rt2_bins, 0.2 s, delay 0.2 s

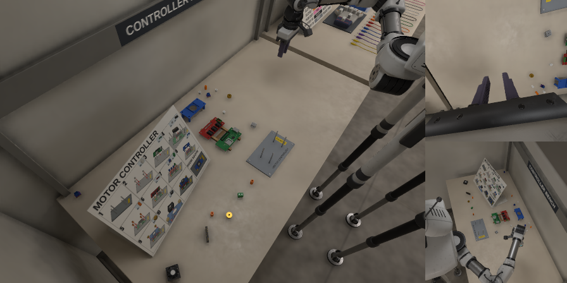R 644 -55 240, 0 0 -100, -1 100 0, 28. Base. Camera 324 872 900, 33 -45 -83, -79 -62 2

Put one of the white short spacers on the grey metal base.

0 154 149 111 128 128 128 190 128 128 128
